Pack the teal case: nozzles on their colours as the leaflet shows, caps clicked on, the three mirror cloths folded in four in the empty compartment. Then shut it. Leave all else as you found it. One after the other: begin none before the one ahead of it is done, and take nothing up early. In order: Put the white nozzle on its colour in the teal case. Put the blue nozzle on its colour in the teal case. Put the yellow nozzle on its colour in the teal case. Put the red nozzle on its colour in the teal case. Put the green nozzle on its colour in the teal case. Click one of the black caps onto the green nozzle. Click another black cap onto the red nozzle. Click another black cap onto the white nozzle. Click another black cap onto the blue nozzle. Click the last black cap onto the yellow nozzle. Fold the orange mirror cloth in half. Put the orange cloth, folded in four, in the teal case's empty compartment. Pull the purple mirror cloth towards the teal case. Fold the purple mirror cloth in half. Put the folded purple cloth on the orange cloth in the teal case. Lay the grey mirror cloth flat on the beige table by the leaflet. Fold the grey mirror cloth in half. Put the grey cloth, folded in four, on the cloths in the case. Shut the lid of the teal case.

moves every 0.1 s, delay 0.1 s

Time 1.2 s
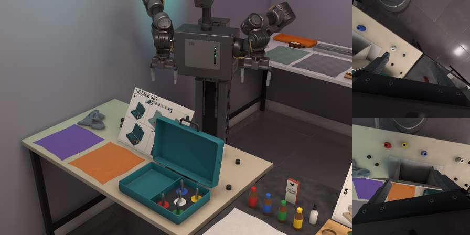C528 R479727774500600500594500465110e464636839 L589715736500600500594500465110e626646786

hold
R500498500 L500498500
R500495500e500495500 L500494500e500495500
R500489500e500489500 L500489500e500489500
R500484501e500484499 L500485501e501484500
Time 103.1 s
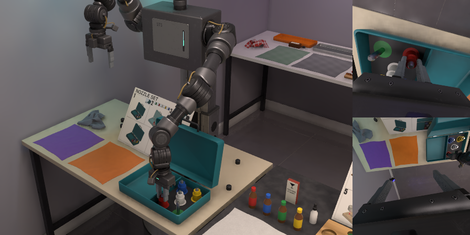C528 R414672697500600500581500441110e417580764 L477796623500600500426500567026e515686654

hold
hold
hold
hold
L500500501500500500512
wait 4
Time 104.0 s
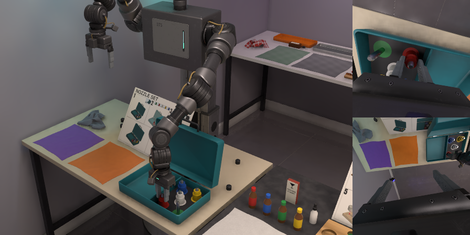C528 R414672697500600500581500441110e417580764 L477796623500600500426500567038e515686654

hold
L500489499
L500477499
L500467500
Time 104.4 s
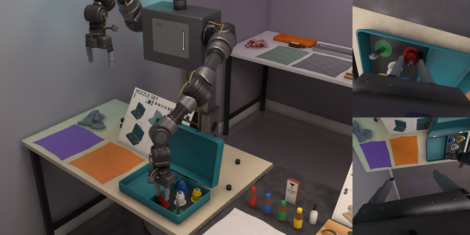C528 R414672697500600500581500441110e417580764 L477792623500600499426500567038e515685653

L500461501500500500510
L502460501500497500500
L502464502501493500500
L502474502501488500500
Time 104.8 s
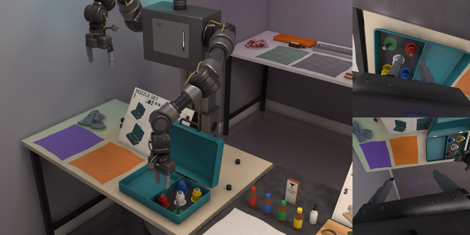C528 R414672697500600500581500441110e417580764 L477777624500600499424500564048e522673648

L501482501501484500500
L502483502500482500500
L502478503500482500500
L502476504501482500500
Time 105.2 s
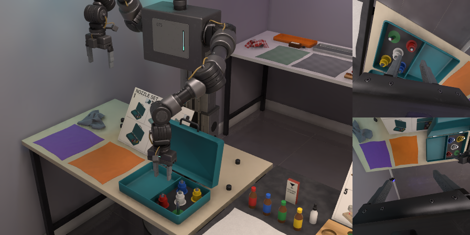C528 R414672697500600500581500441110e417580764 L478768624500600499411500545048e526667646

L503476503501482499500
L503477503500483499500
L502477503500482500500
L502476503500482500500
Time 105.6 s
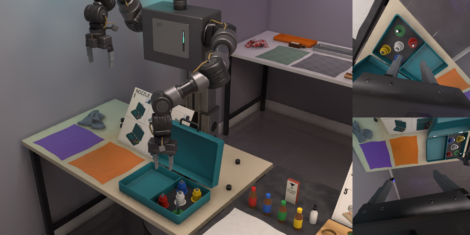C528 R414672697500600500581500441110e417580764 L479757626500600500402500519048e530662644

L503476503500483500500e507485497
L503476503501482500500e506482498
L502477504501482500500e504481500
L502479504500482500500e504479500
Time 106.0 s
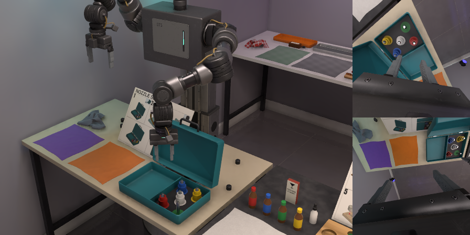C528 R414672697500600500581500441110e417580764 L480746627500600500401500489048e534654643

L502481503500482500500e502481501
L503484503501483500500e505487500
L504484504500482500500e506488500
L505484506500482500500e506484501
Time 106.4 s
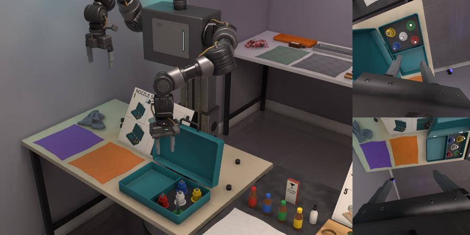C528 R414672697500600500581500441110e417580764 L481739628499600500406499466048e536648643

L506484507500482499500e507487501
L507482509500482500500e509486501
L508482510500482500500e510482502
L509483512501483500500e511484502
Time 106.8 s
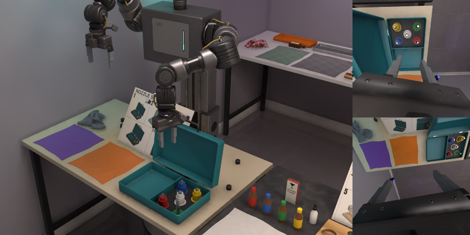C528 R414672697500600500581500441110e417580764 L484732631499600499419499442048e540642643

L511484513501483500500e513486502
L512485514500482500500e513484503
L513487515500482500500e513487503
L512488515501482500500e513492502
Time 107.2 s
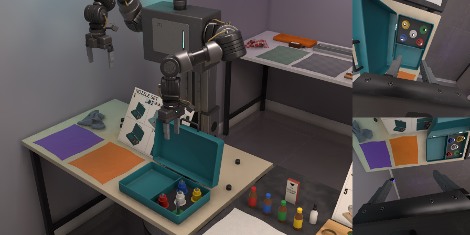C528 R414672697500600500581500441110e417580764 L489725637500600499436499423048e545635644

L511489515501482500500e512489503
L511491514500482500500e510487504
L511491513500483500500e512491503
L509491512501485500500e510494502
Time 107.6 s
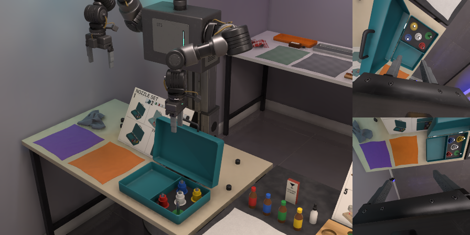C528 R414672697500600500581500441110e417580764 L495720643499600499462499408048e552630646

L508492510501487499500
L507495507500490499500
L504497505500493500500
L501498503500496500500
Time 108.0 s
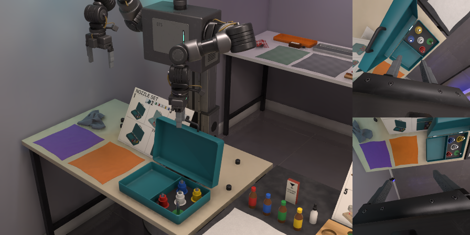C528 R414672697500600500581500441110e417580764 L498718646500600499476499403048e555628646

hold
hold
hold
B497500500
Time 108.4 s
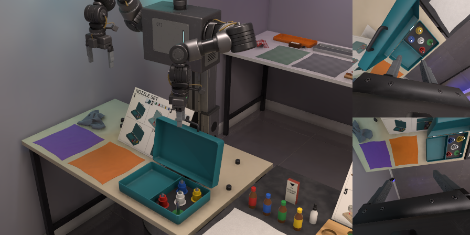C528 R414672697500600500581500441110e417580764 L498718647500600500479500402048e555628646

B487500500
L501499501 B473500500
B459500501
B450500501
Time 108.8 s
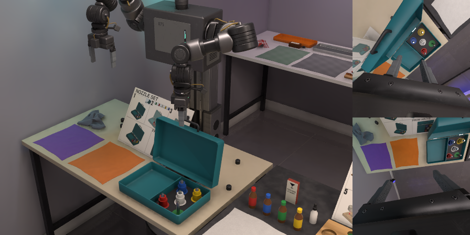C528 R419673704501600501581500441110e424580773 L503719654501600500478501402048e561628655

B443500501
B441500501
B442500500
B447500500
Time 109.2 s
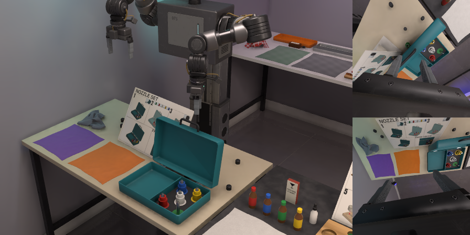C528 R435671725500600500581500441110e435580788 L518717675500600499478499402048e573628670

B457500500
B469500500
B482500500
hold
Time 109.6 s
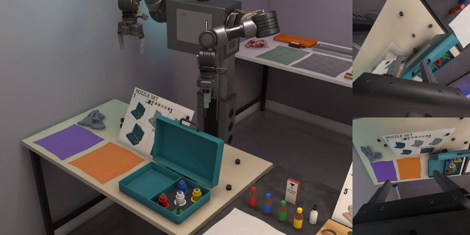C528 R444671739500600500581500441110e447580803 L528717688500600499478499402048e584628686

hold
hold
hold
hold
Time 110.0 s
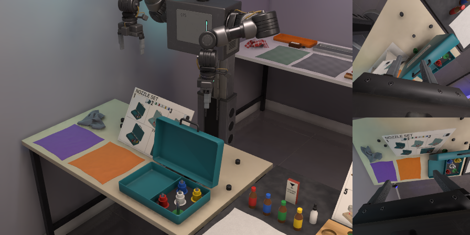C528 R444672737500600500581500441110e448580805 L528718687500600500478500402048e586628687

hold
hold
hold
hold
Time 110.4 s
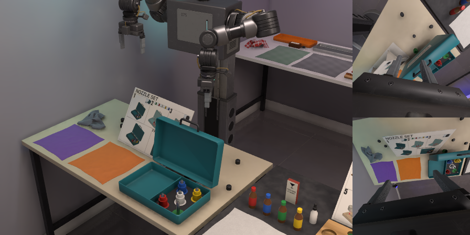C528 R444672739500600500581500441110e448580805 L528717688500600499478499402048e585628687

hold
L500504501500497501500
L500509502499494502500
L500514502499491503500
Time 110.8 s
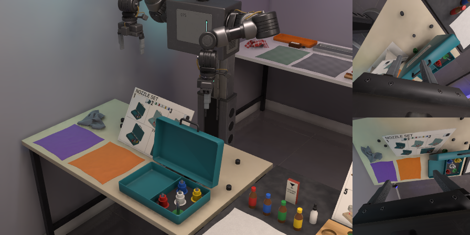C528 R444672738500600500581500441110e448580805 L528719688499600499481499402048e586629687

L499517501499488504500
L498519501499487504500
L498521501499486504500
L499522501499486505500
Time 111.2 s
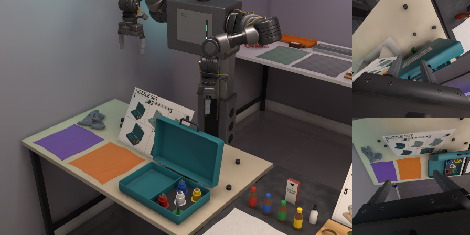C528 R444672738500600500581500441110e448580805 L527728688494600497502497400048e588636685

L499521502499486505500
L499520502499486505500
L499521502499486505500
L499522501499486505500e503514499
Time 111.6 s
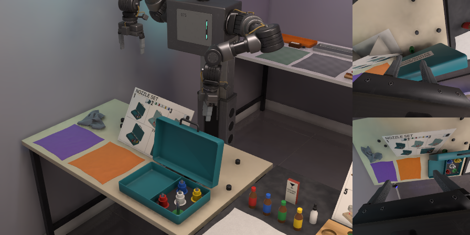C528 R444672738500600500581500441110e447580805 L527736689488599494520497402048e590642684

L498521501499485505500
L498520501499485505500
L498520501499486505500
L498520500499486504500
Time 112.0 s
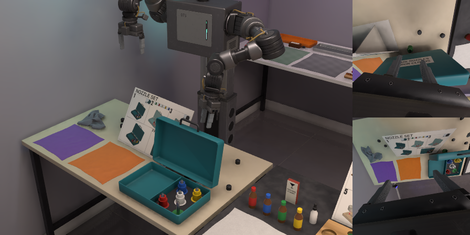C528 R444672738500600500581500441110e448580805 L526745689483598490542498409048e591648684

L497520499499486505500
L494524498498489506500
L492529498496493506500
L489533496495497507500
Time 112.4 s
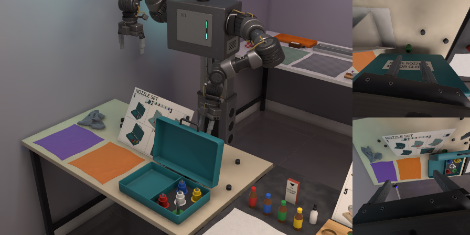C528 R444672738500600500581500441110e448580805 L524755689478596484557500418048e591657683

L485536494495499507500e498528501
L483536493494500508500e498530503
L483536493494501508500e498532505
L485533494494501507500e499530505
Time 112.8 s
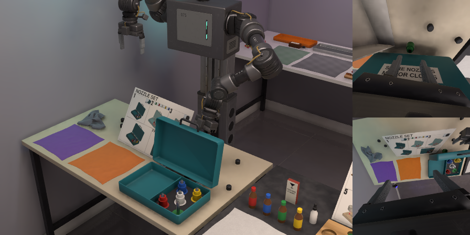C528 R444672738500600500581500441110e447580805 L517773686467591476559500419048e590673685

L487526495495501506500e498525505
L490520496496501505500e498518504
L493513496497500504500e499514504
L496507499e500507502
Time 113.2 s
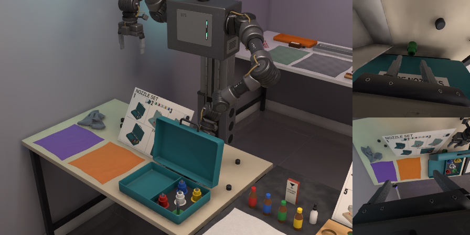C528 R444672738500600500581500441110e448580805 L513781684461587472559500419048e589680686

hold
L499500500
hold
L499501500500500500494
L496509497
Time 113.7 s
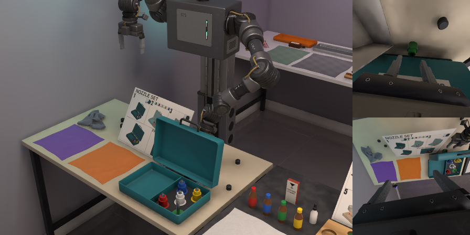C528 R444672738500600500581500441110e447580805 L512783684460587471559500419048e588682687

L492518494
L489522493
L490521493
L494513495
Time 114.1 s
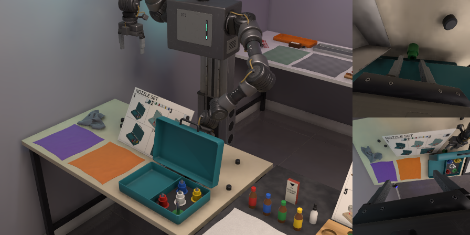C528 R444672738500600500581500441110e448580805 L508790681460587471559500419042e584686688

hold
hold
L501499501
hold
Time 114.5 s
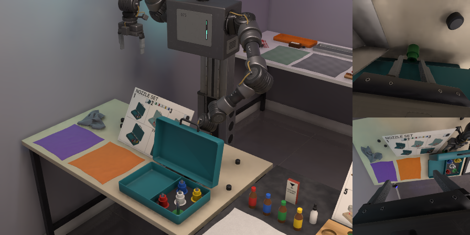C528 R444672738500600500581500441110e448580805 L507792681460587471559500419042e582689689

hold
L499501500
L498503499
L498505499
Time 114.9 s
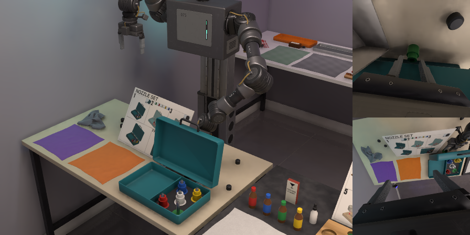C528 R444672738500600500581500441110e447580805 L507793680460587471559500419042e582689689

L498505498
L498505498
L498505499
L498505499
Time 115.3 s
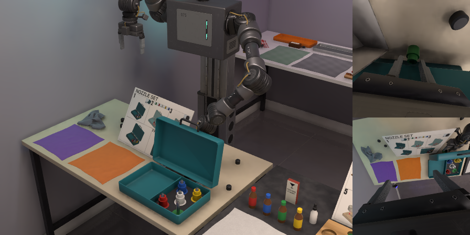C528 R444672738500600500581500441110e448580805 L506795680460587471559500419042e581690689

L497504498
L497504498
L498505498e495501500
L499504499
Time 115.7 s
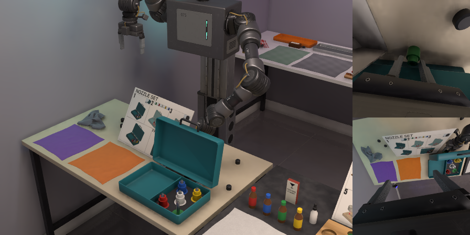C528 R444672738500600500581500441110e448580805 L505797679460587471559500419042e579692690

hold
hold
L500499500
L500499498
L501500497
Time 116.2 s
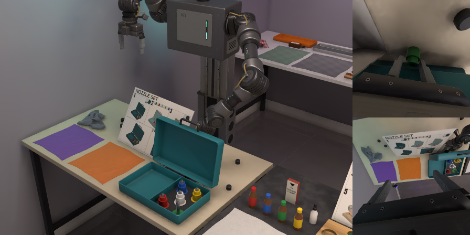C528 R444672738500600500581500441110e448580805 L505798679460587471559500419042e578692690

L501500498
hold
hold
L500500500500500500492
hold
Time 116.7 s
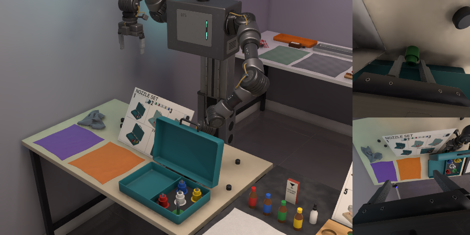C528 R444672738500600500581500441110e448580805 L505798678460587471559500419042e578692690

hold
L500500500500501500492
hold
L500500500500500500492
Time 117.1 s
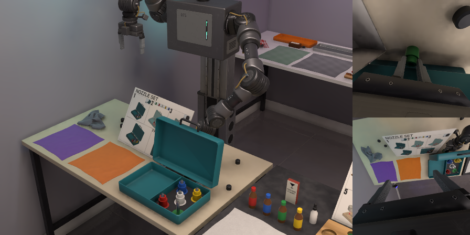C528 R444672738500600500581500441110e448580805 L505798678459587471558500419027e578692690

hold
L500500500500500500492
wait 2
L503492503
L508483506
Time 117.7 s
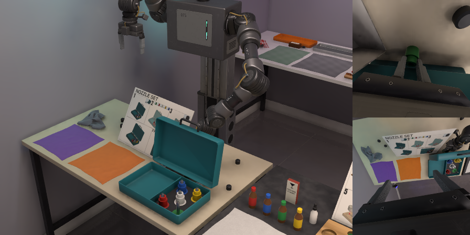C528 R444672738500600500581500441110e448580805 L506797678460587471558500419027e579691690

L512474508
L514469510e520478494
L516464510500501500500e521474494
L517462510500502499500e523473495
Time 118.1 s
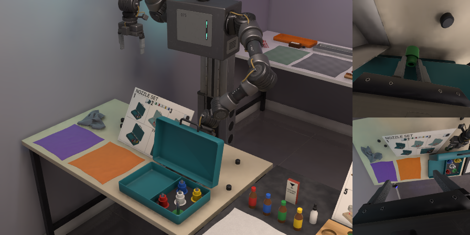C528 R444672738500600500581500441110e448580805 L511786681459587471558500419027e586685688

L517461508501504499500e524472497
L517460506501505498500e524471498
L518460506502506498500e523470500
L518460505502506498500e523471502
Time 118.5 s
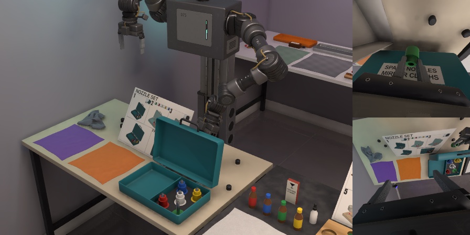C528 R444672738500600500581500441110e447580805 L518769685459588474553500415027e596673686

L517459502501506498500e523470503
L515459499501506498500e520469504
L513459495502507498500e521471504
L512459492502508498500
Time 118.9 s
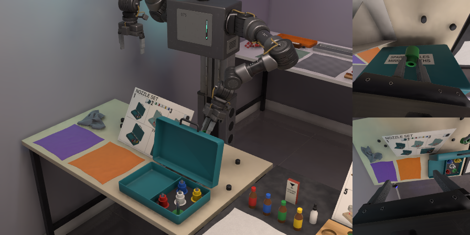C528 R444672738500600500581500441110e447580804 L526749684459589480544500410027e609657687

L511459489501508497500
L510458486501508497500
L509460484501509498500
L508461482501510498500
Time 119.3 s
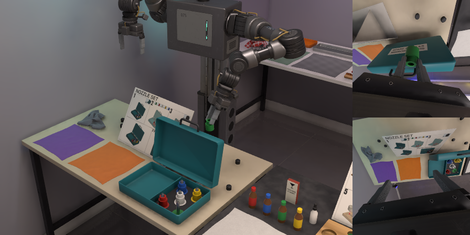C528 R444672738500600500581500441110e448580805 L530734680460591486534500406027e615650689

L506464477501510497500e501480503
L503469473501509497500e495480500
L501475472500507498500
L500481474500506499500
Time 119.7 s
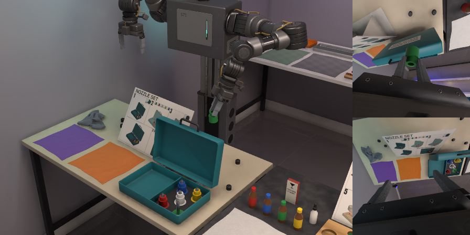C528 R444672738500600500581500441110e447580804 L532719669462592492520500402027e617642691

L500486480500505499500
L500489486500504499500
L500494493
hold
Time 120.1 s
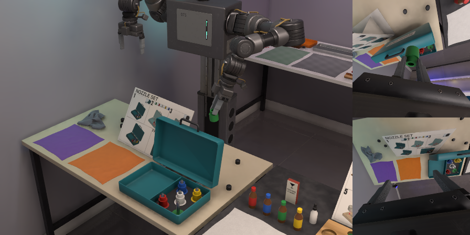C528 R444672738500600500581500441110e447580804 L532714662462593495514500401027e614638690

L500500500
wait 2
B507500500
B519500500
B533500499
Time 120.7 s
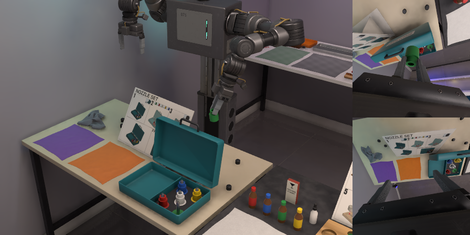C528 R444672738500600500581500441110e447580804 L532713661462593495514500401027e613638689

B544500499
B552500499
B557500499
B560500499
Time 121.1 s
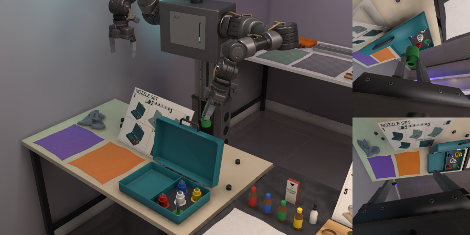C528 R430672720500600500581500441110e432580784 L518714643463593495514500401027e597638669

B556500499
B552500499
B542500499
B531500499
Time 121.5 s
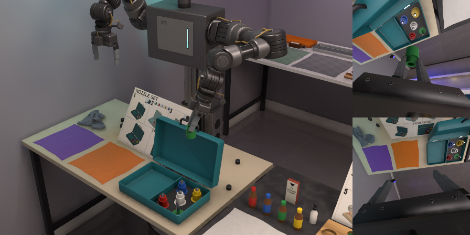C528 R416672701500600500580500441110e419580766 L503714624463593495513500401027e584638651

B519500499
hold
hold
hold
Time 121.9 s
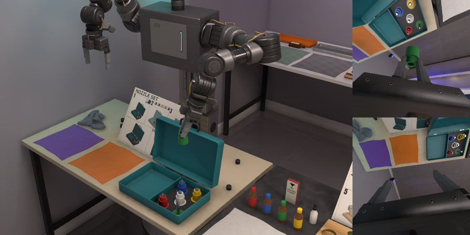C528 R411673695500600501580500440110e416580762 L498714618463593496513501401027e580638647

hold
hold
hold
hold
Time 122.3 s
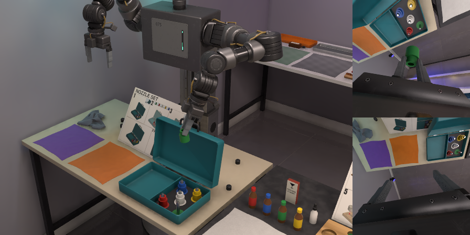C528 R412672697500600500580500440110e416580763 L500713619462593495513500401027e581638647

hold
hold
L500506500
L498516497500500501500
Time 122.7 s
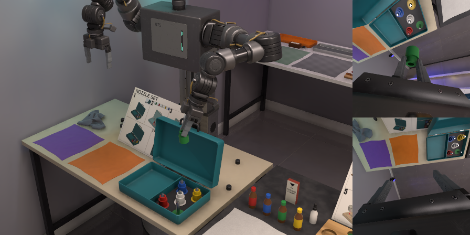C528 R412672697500600500580500440110e416580763 L499714619462593495513500401027e580639647

L496525495500500502500
L496530494499500503500
L496533494499500503500
L497535494499500503500
